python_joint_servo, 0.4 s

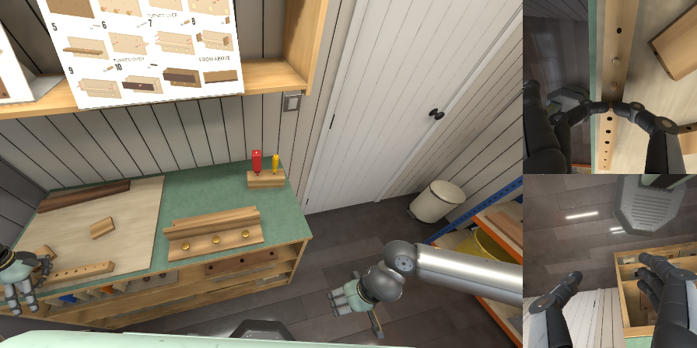R joints 43 66 -89 128 -64 -39 40, 261 -279 901, -1 0 -100, -20 98 0, 83, tips 0 -51 145, 23 50 147, 0 49 147, -23 50 147. L joints 68 81 -117 54 -47 24 -92, 287 759 913, -3 -2 -100, 96 26 -3, 4, tips 0 13 129, 23 -98 133, 0 -8 130, -23 -98 133. Torso joints 917. Base. Head 2 47. Camera 133 5 1643, 68 3 -73, 4 -100 0
right.servo_j([0.755, 1.160, -1.556, 2.226, -1.112, -0.675, 0.699])
right.gripper.move(0.083)
right.move_thumb(0.000, -0.051, 0.145)
right.move_index(0.023, 0.050, 0.147)
right.move_middle(0.000, 0.049, 0.147)
right.move_ring(-0.023, 0.050, 0.147)
left.servo_j([1.183, 1.409, -2.046, 0.936, -0.826, 0.419, -1.605])
left.gripper.move(0.004)
left.move_thumb(0.000, 0.013, 0.129)
left.move_index(0.023, -0.098, 0.133)
left.move_middle(0.000, -0.008, 0.130)
left.move_ring(-0.023, -0.098, 0.133)
torso.move(0.917)
base.move(0.000, 0.000, 0.000)
head.move(0.040, 0.820)

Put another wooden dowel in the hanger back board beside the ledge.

right.servo_j([0.755, 1.161, -1.556, 2.226, -1.111, -0.676, 0.698])
right.move_middle(0.000, 0.050, 0.147)
left.servo_j([1.269, 1.466, -2.014, 0.982, -0.937, 0.364, -1.667])
left.gripper.move(0.000)
left.move_thumb(0.000, 0.009, 0.127)
left.move_index(0.023, -0.087, 0.140)
left.move_middle(0.000, -0.003, 0.128)
left.move_ring(-0.023, -0.089, 0.139)
base.move(0.000, 0.000, -0.001)
head.move(0.038, 0.820)
